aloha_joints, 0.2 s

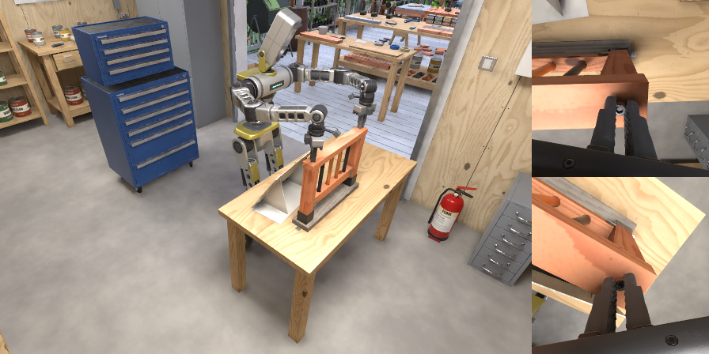R joints 97 35 -86 56 -90 100 -23, 574 -293 1097, 0 0 -100, 69 -72 0, 10. L joints 97 16 -84 54 -90 101 23, 573 129 1098, -1 1 -100, 26 97 1, 10. Torso joints 467. Base. Camera 1200 -1311 1860, -53 60 -59, 74 67 2
[1.685, 0.281, -1.467, 0.939, -1.567, 1.757, 0.400, 0.10, 1.700, 0.611, -1.504, 0.976, -1.565, 1.748, -0.398, 0.10, 0.467, 0.000, 0.000, 0.000]

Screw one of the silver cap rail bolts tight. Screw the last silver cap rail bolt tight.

[1.684, 0.273, -1.465, 0.926, -1.570, 1.746, -0.094, 0.00, 1.698, 0.613, -1.500, 0.977, -1.567, 1.752, 0.090, 0.00, 0.467, 0.000, 0.000, 0.000]
